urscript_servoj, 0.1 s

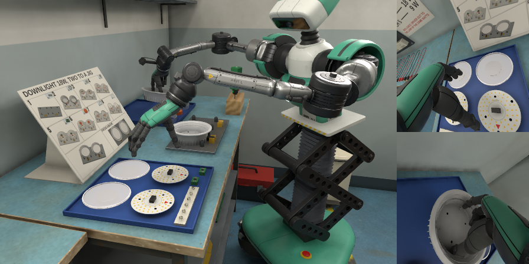R joints 126 67 -116 91 -117 97 -70, 541 -492 880, 0 0 -100, 2 -100 0, 56, tips 10 1 125, 21 101 124, 6 44 74, -10 40 66, -21 39 59. L joints 98 33 -76 67 65 -66 28, 727 173 900, -1 0 -100, -99 13 1, 96, tips 15 12 123, 21 -106 124, 4 -106 125, -13 -107 122, -28 -104 102. Torso joints 159. Base. Camera 906 897 1229, -36 -86 -36, -92 38 0
servoj([2.1933, 1.1778, -2.0332, 1.5963, -2.0352, 1.6945, -1.2134]) # right
rq_move(106) # right
set_thumb([0.010, 0.001, 0.125]) # right
set_index([0.021, 0.101, 0.124]) # right
set_middle([0.006, 0.044, 0.074]) # right
set_ring([-0.010, 0.040, 0.066]) # right
set_little([-0.021, 0.039, 0.059]) # right
servoj([1.7187, 0.5703, -1.3227, 1.1680, 1.1374, -1.1449, 0.4840]) # left
rq_move(0) # left
set_thumb([0.015, 0.012, 0.123]) # left
set_index([0.021, -0.106, 0.124]) # left
set_middle([0.004, -0.106, 0.125]) # left
set_ring([-0.013, -0.107, 0.122]) # left
set_little([-0.028, -0.104, 0.102]) # left
set_torso([0.159])
set_base([0.000, 0.000, 0.0000])

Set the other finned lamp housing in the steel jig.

servoj([2.2019, 1.1153, -2.0484, 1.5820, -1.9496, 1.7965, -1.0243]) # right
rq_move(57) # right
set_thumb([0.009, -0.010, 0.122]) # right
set_index([0.022, 0.113, 0.120]) # right
servoj([1.7205, 0.5723, -1.3216, 1.1708, 1.1381, -1.1464, 0.4844]) # left
set_base([0.000, 0.000, 0.0003])
